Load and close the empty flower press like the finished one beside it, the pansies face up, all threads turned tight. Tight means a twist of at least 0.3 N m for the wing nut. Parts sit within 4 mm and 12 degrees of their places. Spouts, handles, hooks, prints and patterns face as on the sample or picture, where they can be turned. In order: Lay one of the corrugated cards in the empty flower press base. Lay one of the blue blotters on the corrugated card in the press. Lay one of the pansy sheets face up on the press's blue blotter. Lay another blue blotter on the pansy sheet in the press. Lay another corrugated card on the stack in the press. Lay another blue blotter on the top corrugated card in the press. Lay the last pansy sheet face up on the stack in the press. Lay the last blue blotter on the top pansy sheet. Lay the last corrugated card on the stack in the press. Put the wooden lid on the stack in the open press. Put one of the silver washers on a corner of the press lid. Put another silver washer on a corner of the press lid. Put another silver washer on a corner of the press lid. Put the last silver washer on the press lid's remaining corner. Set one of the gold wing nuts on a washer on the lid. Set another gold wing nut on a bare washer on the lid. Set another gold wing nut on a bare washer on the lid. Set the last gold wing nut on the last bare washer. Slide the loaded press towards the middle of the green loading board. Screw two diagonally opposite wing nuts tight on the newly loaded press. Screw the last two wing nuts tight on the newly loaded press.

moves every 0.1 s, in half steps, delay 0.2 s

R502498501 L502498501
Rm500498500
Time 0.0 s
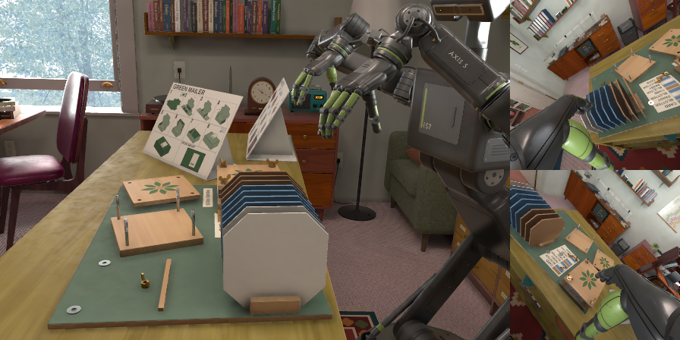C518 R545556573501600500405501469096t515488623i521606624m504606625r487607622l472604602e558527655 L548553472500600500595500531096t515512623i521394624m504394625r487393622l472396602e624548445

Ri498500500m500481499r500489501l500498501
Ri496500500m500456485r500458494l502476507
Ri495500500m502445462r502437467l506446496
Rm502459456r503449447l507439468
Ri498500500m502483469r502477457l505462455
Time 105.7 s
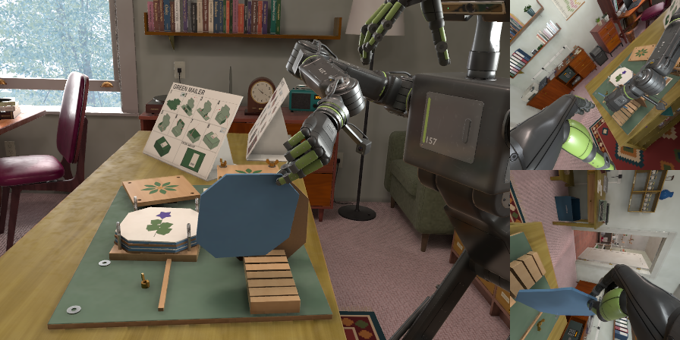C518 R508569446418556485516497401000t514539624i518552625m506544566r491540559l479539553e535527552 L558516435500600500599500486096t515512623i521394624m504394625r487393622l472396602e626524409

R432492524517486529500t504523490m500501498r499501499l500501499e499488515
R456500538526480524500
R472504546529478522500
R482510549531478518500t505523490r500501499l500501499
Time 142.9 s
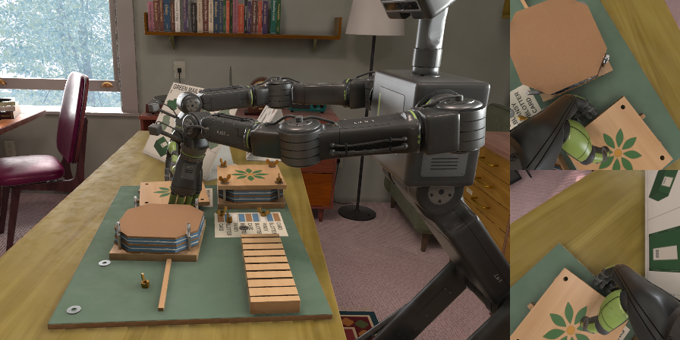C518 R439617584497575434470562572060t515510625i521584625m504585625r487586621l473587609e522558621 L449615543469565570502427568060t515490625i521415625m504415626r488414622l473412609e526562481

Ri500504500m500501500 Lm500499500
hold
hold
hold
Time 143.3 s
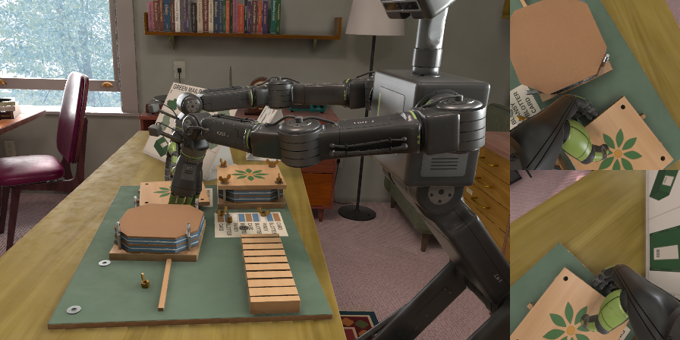C518 R440617584497575434470562572060t515510624i521584625m504584625r487585621l473587609e522559621 L449615543469565570502427568059t515490624i521416625m504416625r488415622l472413609e527563482

hold
R504496497
L505496496
R504496497
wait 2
R505496494 L502500505
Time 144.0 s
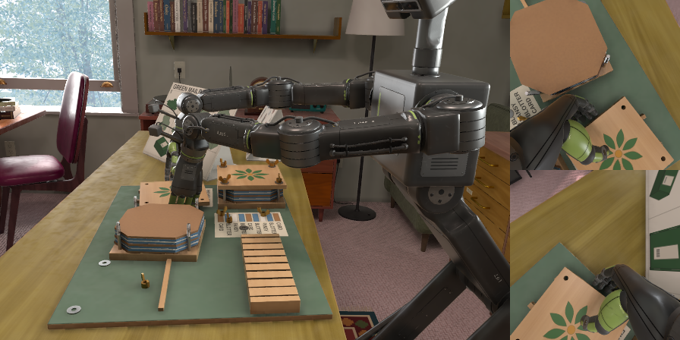C518 R440617583497575434470562572060t515510624i521584625m504584625r487585621l473587609e522559621 L449615543469565570502427568059t515490624i521416625m504416625r488415622l472413609e527562481

R509498487 L503500513
R509498482 L503500517
R506498483 L502498514
R505496485 L503496513
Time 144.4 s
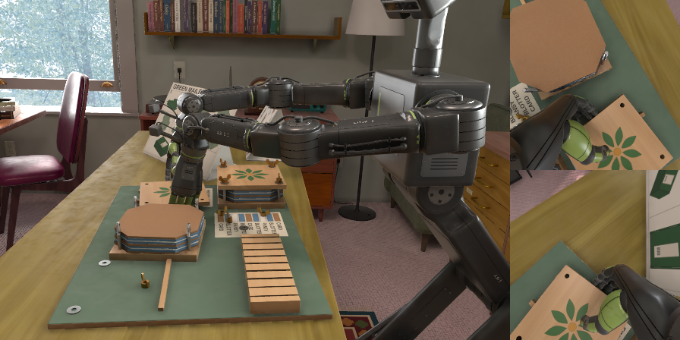C518 R440617582497575434470562573061t515510624i521585625m504586625r487585621l473587609e523559622 L449616545469565569502427569060t515490624i521415625m504415625r488415622l472413609e527563484

R505496485m500497501 Li500502500
R505490487i500496501 L503490508i500503500m500503501
R505480487i500495501m500495501e493488492 L503478508i500504500
R505464487i500493500m500493500r501499501e494478495 L504462509m500504501
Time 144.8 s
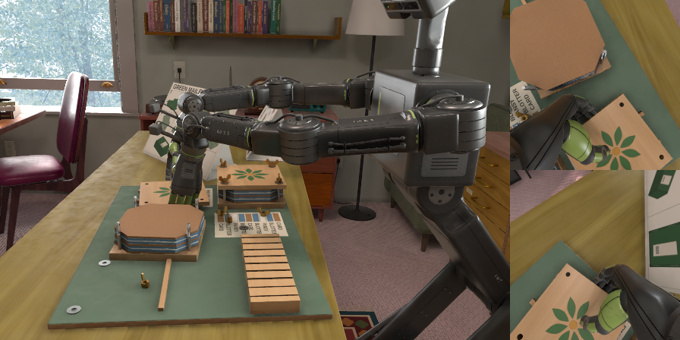C518 R441617581496576435470561573064t515510624i521588625m504588625r487586621l473587609e522559621 L448616545469566569501428569062t515490624i521413625m504413625r488415622l472413609e527562486

R505454487i500492500r501498501e496480494 L505454507i500505500m500506500e497474501
R506466488i500492500m500491499 L505466507i500506501m500507500
Ri500492500 L505480507504502502500i499507501m500508500
R505496487498498499500i500492500m500491499 Lm500508499r500501500
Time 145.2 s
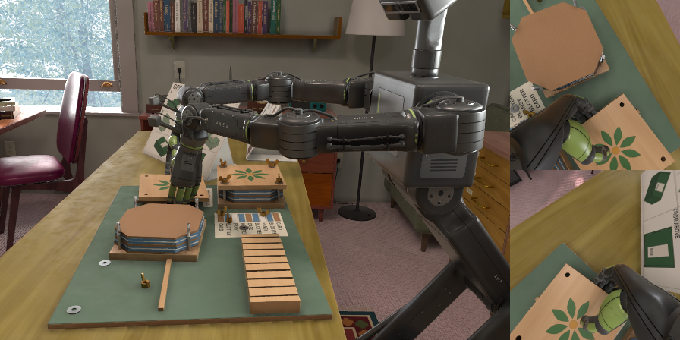C518 R441610581496576435470561573063t515509624i521587625m504587626r488585622l473587609e523554622 L448609545469566569501428570063t515491624i521413625m504412626r488415622l472413609e526558485

Ri500492500m500491499 Li500507500m500509499
R503492486i500492500 L502490510i500507500
R505468485497500501500i500492500 L502464510504504500500i500508499
R508440484496502498500i500492500m500492499r499500499 L502438510504506500500m501508499
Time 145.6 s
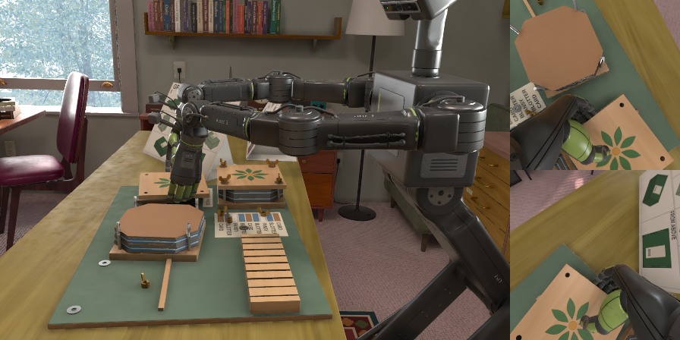C518 R441610582497576436471561574062t515509624i521586625m504586626r488584622l473587609e522554622 L448609545469566569501428570062t515491624i521414626m504414626r488415622l472413609e526558484

R510426480496504498500 L504424506504508500500m501509499
R510428471496504498500i500491500m500491499 L505426498504508500500
R515442445498504499500 L508442471503508499500
R520460416496504498500i500491499 L509460442503510499500
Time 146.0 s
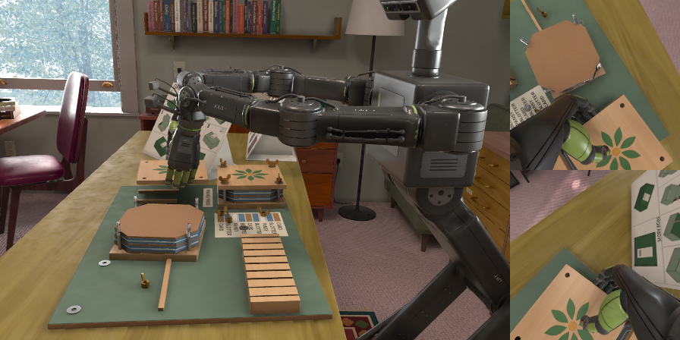C518 R441599581495576436474561575061t515509624i521585625m504585625r487584621l473587609e523550622 L448597545472566570503428569060t515491624i521416625m504415625r488415622l472413609e526553485

R524480396496504498500m500491498e486486461 L513478421504510500500
R525490389496506498500 L517488414504510500500
R527494390496506498500 L518494417504510500500i500506501e511502420
R528496391496504498500m500493499 L517496419504510500500
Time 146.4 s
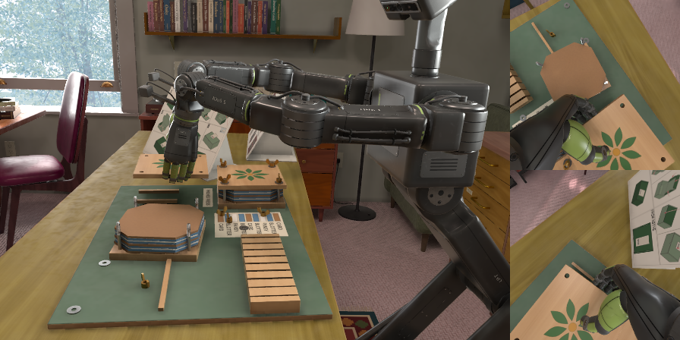C518 R445592564492577436479561576059t515509624i521583625m504583625r487584621l473587609e520545615 L450591527477567571506428569060t515491624i521416625m504415625r488415622l472413609e527550468

R528498391496504500500 L517494419503508499500
R527498390496504500500m500494500 L518496417503508499500
R527498390496504498500i501494500 L516496416504510500500m500508499
R528496388496506498500e487494419 L516498416505510498500
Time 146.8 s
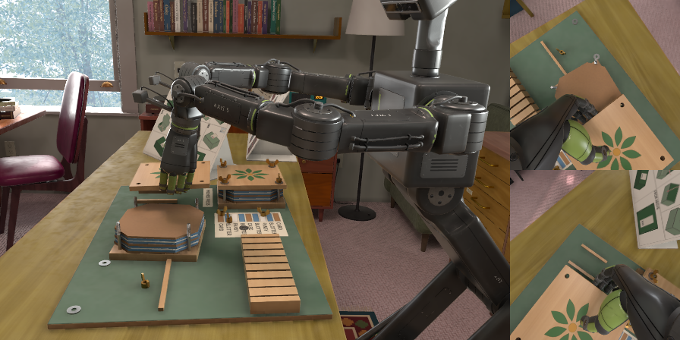C518 R449593547490577436483562577059t515509624i521583625m504583624r487584621l473587609e518545608 L452591509480567571508428569060t515491624i521415626m504415625r488415622l472413609e529550455

R527496390496506498500i501494501m500494500 L515496418504510497500
R526496392496504500500 L516496420503510499500i500507499e522500457
R525502403496504500500 L514498429503508499500e521502463
R523504415496504500500i500493500 L511502443503508499500e516504472
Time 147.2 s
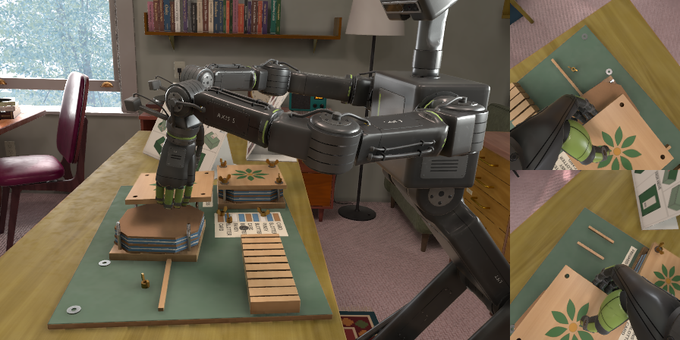C518 R454593524488577437488562578061t515509624i522585626m504585625r487584621l473587609e515544590 L455591486486567573511428568060t515491624i521415626m504415625r488415622l472413609e536552440

R516504446 L509502473i499507500
R509498473496500500500i499492500 Lm500508500
hold
R506496492
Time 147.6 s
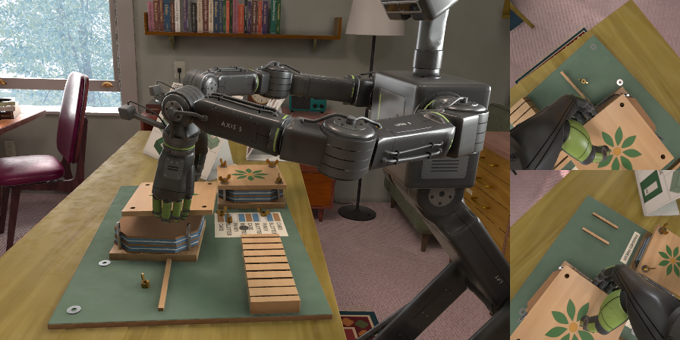C518 R456594513486577438490562578061t515509624i522585626m504585625r487584621l473587609e516544581 L457592476488567573512428568060t515491624i521416625m504416625r488415622l472413609e539552435

Ri500492499
Rm501492499 Li500506500
R505498487 L502498514m500507499
R493502487497498501500 L488502514505504503500
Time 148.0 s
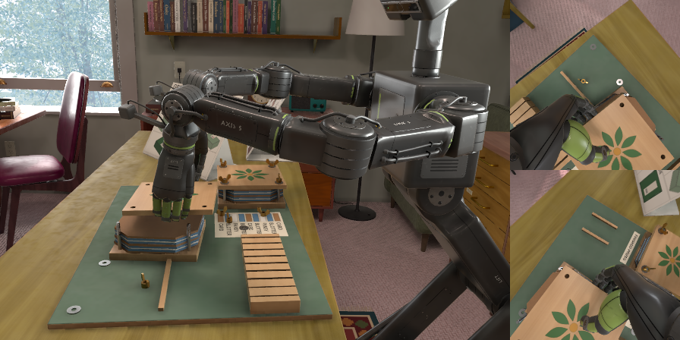C518 R456594514486577438491562578061t515509624i521584625m504585625r487585621l473587609e516544581 L456592476488567573512428568060t515491624i521416625m504416625r488415622l472413609e539552435

R480506487498500504500 L475508514506504505500
R473510486 L469512513m501507499
R474512485498500504500 L470514514504504505500
R484512487i499493500m500492499 L479514514i501506500
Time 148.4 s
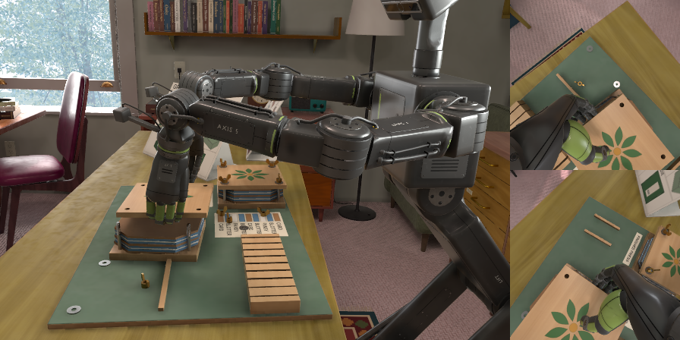C518 R451596513485577438490561579060t515509624i521584625m504585625r487584621l473587609e516545576 L452594475488566574514427567059t515491624i521416625m504416625r488415622l472413609e537553439

R496512487496498503500 L490512515505502503500
R504506488496498503500 L498506517
Lm500506500
hold
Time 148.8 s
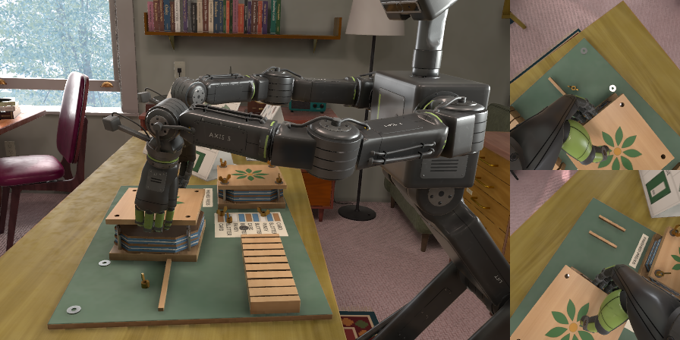C518 R448598513483577439490560579060t515509624i521584625m504585625r487584621l473587609e517547573 L448597475487565575515427566059t515491624i522416625m504416625r488415622l472413609e535554442

R505498489 Li499505501
R505498489m500492500
Lm500507499
hold
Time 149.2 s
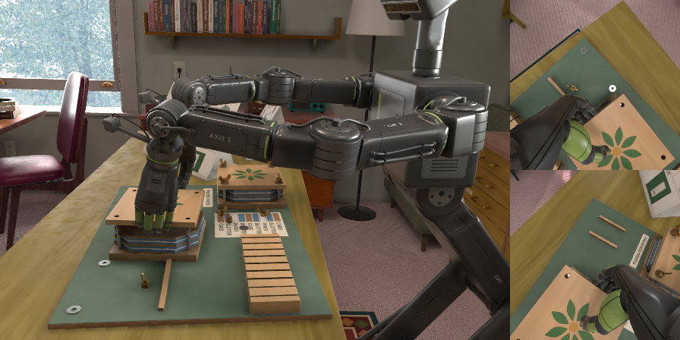C518 R448599513483578439490560579060t515509624i521584625m504584625r487584621l473587609e517547573 L448597475487565575516427566060t515491624i521415626m504415626r488415622l472413609e535555442

Rm500492499 Li500507500
hold
L504494518i500507499
R506496492495498502500i500492501m500492499 L506494519502502501500
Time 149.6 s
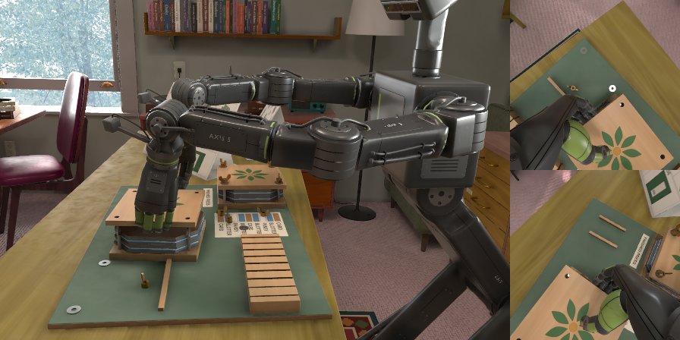C518 R448599513483578439490560579060t515509624i521584625m504585625r487584621l473587609e517547573 L448598475487565575516427566060t515491624i521415626m504415626r488415622l472413609e535555442

R508496493 L507492522501502503500
R508500493495496502500 L507494522m500507499
R507506490 L504500518
R507508490i501492499 L503506517
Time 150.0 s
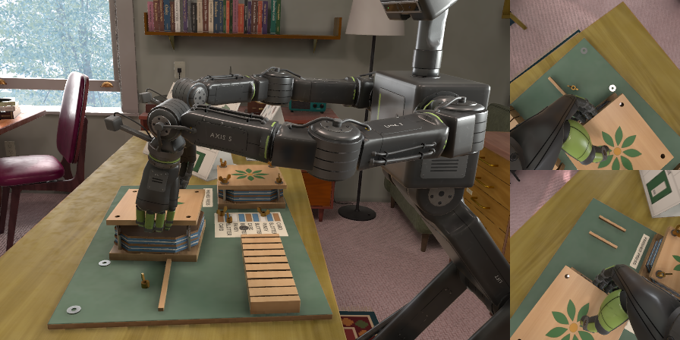C518 R448599513483577439489560579060t515509624i521585626m504585625r487584621l473587609e516547575 L449597476486566574516428567060t515491624i521416625m504416625r488415622l472413609e536555441

R506508488 L503508517
R505510489m501492499 L504510518
R508514488 L504514518
R508518488 L503518517
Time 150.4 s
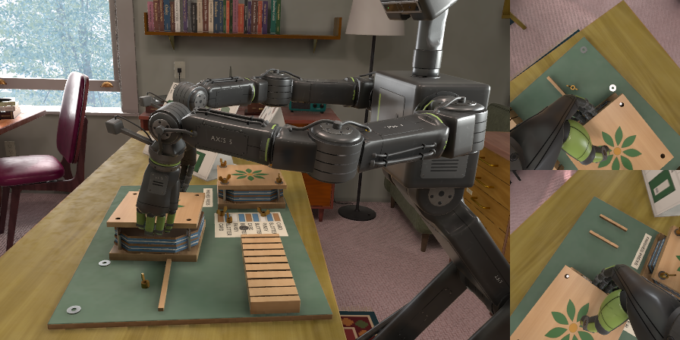C518 R448601513483577438488561579060t515509624i521584626m504584625r487584621l473587609e516549575 L449599476486566574516428567060t515491624i521416625m504416625r488415622l472413609e536555441

R507520490 L503518517
R507512499 L504510506m501506499
R505500512i499493500 L504500493
R504482518 L504482488502500501500
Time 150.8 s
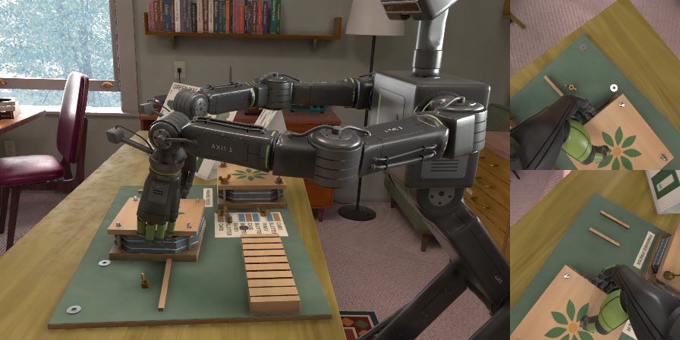C518 R449606514483577438488561579060t515509624i522584625m504584625r487584621l473587609e516551575 L449604476486566574516428567059t515491624i521416625m504416625r488415622l472413609e536558441

R503466520i499498500m500497500e499480515 L504464488i500502501m500503500
R503448515i500504500m499505501 L504446488i500497501m499497501
R503438513i500506500m499507501 L503438490i500495500m499495501e495466506
R503452508i500506500 L503452495m500495501e494472508
